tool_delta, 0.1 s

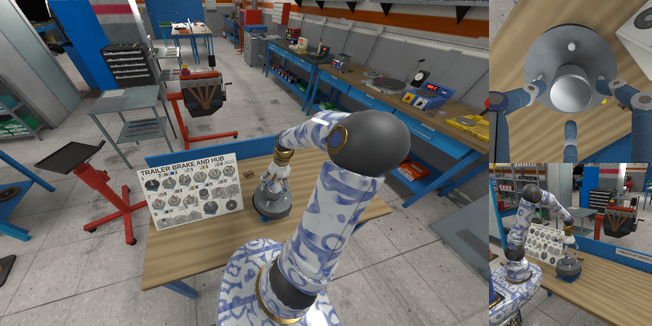R 142 599 445, 0 100 0, -51 0 86, 69, tips 0 -42 146, 38 22 146, -36 21 146. Base. Head -15 46. Camera 1616, 0 72 70, 100 0 0

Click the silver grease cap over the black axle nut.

R500500500500500500494t500505500i496497500m505497500 B500500500
